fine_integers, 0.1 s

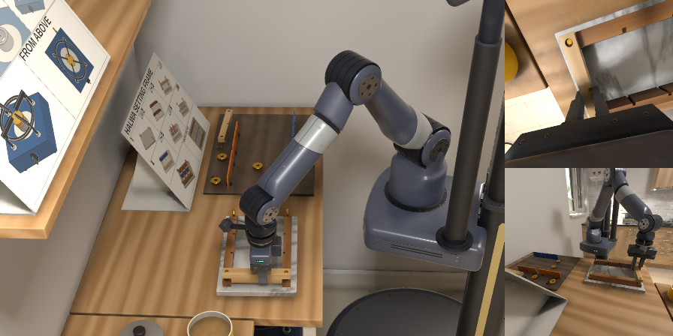R 349 404 905, 2 -5 -100, 28 -96 5, 19. Base. Camera -83 1519 2138, 29 -74 -61, -94 -34 -4
34864,40389,90521,30579,4397,192,1888,0,0,0

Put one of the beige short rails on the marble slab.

34827,40572,90336,30830,4431,183,3,8,-3,5
